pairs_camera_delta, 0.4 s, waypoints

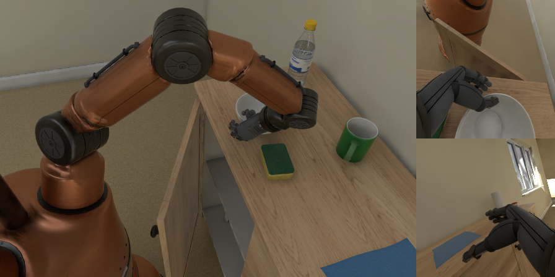R 63 305 509, 84 -23 50, 55 36 -75, 81, tips 13 -10 103, 18 89 104, 3 90 105, -11 90 102. L 83 -52 905, -17 -31 94, 68 -72 -12, 24, tips 13 -21 104, 18 -57 106, 4 -58 105, -11 -58 102. Camera 1548, 3 -67 -74

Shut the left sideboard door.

R: position x=+0 y=+0 z=+0 | L: position x=-107 y=+86 z=-43 rotation rx=-10.1 ry=+0.6 rz=+25.4 grip=+1 thumb thumb_x=+0 thumb_y=+0 thumb_z=+0 index index_x=+0 index_y=+0 index_z=+0 middle middle_x=+0 middle_y=+0 middle_z=+0 ring ring_x=+0 ring_y=+0 ring_z=+0
